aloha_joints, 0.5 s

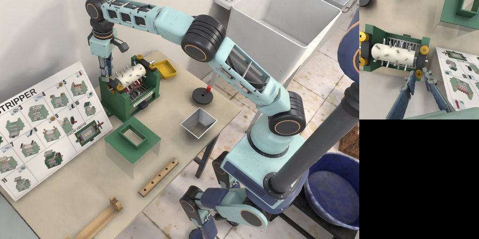R joints -33 52 -31 60 25 74 158, 633 197 949, 0 0 -100, -46 89 0, 23. Torso joints 319. Base. Camera -7 683 1749, 31 -52 -80, -75 -64 13
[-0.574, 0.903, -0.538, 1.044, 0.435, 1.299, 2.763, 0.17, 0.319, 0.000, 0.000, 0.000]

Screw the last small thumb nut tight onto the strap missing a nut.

[-0.586, 0.920, -0.569, 1.030, 0.463, 1.309, 2.932, 0.01, 0.319, 0.000, 0.000, 0.000]
